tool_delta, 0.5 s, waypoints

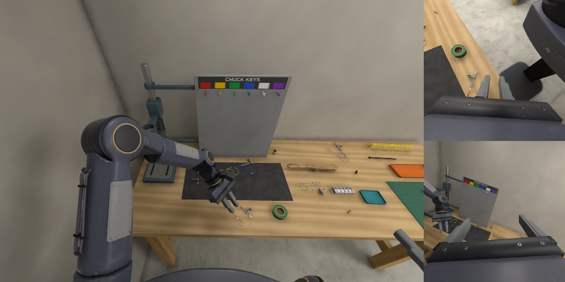R 385 312 119, -18 7 98, 90 -38 19, 110. L 81 649 319, 52 76 -39, -60 1 -80, 20. Base. Head 0 44. Camera 792, 0 69 72, 100 0 0

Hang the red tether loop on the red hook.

R500501500500500500500 L456471587486495516500 E500500
